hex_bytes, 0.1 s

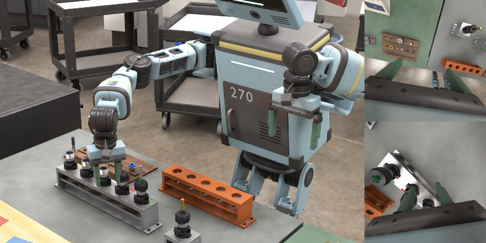R -225 874 1542, 1 100 0, -93 1 -37, 51. L 284 620 1319, 0 100 0, -76 0 65, 110. Base. Camera 1021, 0 40 92, 100 0 0

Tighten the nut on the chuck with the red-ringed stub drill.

783804801800800800890800800800800800800000800800800
